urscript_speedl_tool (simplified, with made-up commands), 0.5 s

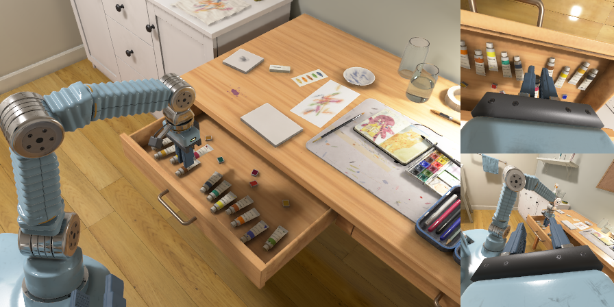R -191 548 258, -17 6 98, 88 -44 17, 48. L -130 815 761, 2 100 -2, -67 2 74, 14. Camera 1548, -1 72 69, 100 1 0

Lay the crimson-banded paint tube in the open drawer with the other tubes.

right: speedl(in_tool([0.000, 0.000, 0.000, 0.00, 0.00, 0.00]), a=5)
right: rq_move(124)
left: speedl(in_tool([0.002, -0.004, 0.061, 0.00, 0.00, 0.00]), a=5)
left: rq_move(222)
